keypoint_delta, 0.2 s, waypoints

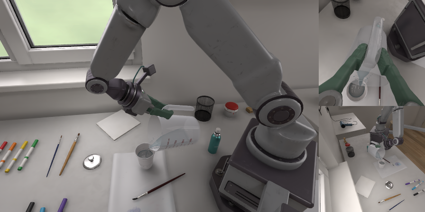R 18 325 401, 72 63 28, 37 -1 -93, 16. Camera 560, 0 61 80, 100 0 0

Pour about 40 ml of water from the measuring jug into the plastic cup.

R515494507496512482484512510
